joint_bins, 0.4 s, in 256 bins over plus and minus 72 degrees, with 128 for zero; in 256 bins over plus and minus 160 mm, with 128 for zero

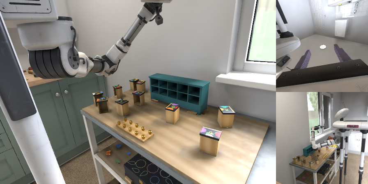R joints -40 71 47 110 14 75 38, 530 -156 558, -69 -71 12, 71 -70 -11, 76. Torso joints 651. Base. Camera 99 -490 427, 63 69 -36, 71 -70 -8

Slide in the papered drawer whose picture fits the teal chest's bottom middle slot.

105 116 126 138 125 75 114 176 128 128 128 128
